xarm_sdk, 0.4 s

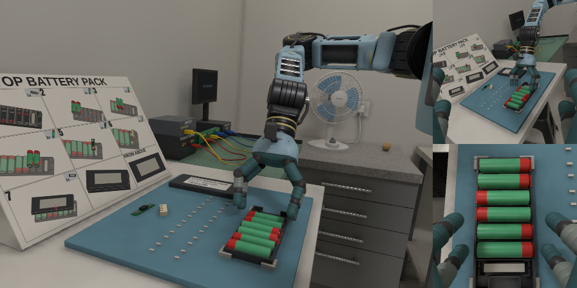R 407 -9 56, 17 50 -85, 95 -32 0, 78, tips 19 -47 131, 19 47 131, -19 47 131, -19 -47 131. L 312 329 289, 35 -94 -7, -91 -32 -26, 112, tips 19 66 131, 19 -66 131, -19 -66 131, -19 66 131. Base. Camera 474 488 276, 5 -97 -22, -100 -6 4
right.set_servo_cartesian([406.6, -9.4, 56.2, 179.9, -32.2, 71.4])
right.set_gripper_position(592)
right.move_thumb(18.6, -47.2, 131.4)
right.move_index(18.6, 46.8, 130.9)
right.move_middle(-18.6, 46.6, 131.2)
right.move_ring(-18.6, -46.8, 131.3)
left.set_servo_cartesian([311.8, 329.0, 288.9, -104.7, -74.2, -145.5])
left.set_gripper_position(850)
left.move_thumb(18.6, 66.1, 131.0)
left.move_index(18.6, -66.2, 131.0)
left.move_middle(-18.6, -66.2, 131.0)
left.move_ring(-18.6, 66.2, 131.0)
base.move(0.0, 0.0, 0.0)

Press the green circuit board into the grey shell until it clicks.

right.set_servo_cartesian([406.1, -8.8, 79.1, 180.0, -32.2, 71.4])
right.set_gripper_position(651)
right.move_thumb(18.6, -51.1, 131.4)
right.move_index(18.6, 50.7, 130.9)
right.move_middle(-18.6, 50.9, 131.2)
right.move_ring(-18.6, -51.2, 131.3)
left.set_servo_cartesian([311.6, 328.9, 289.0, -104.8, -74.1, -145.5])
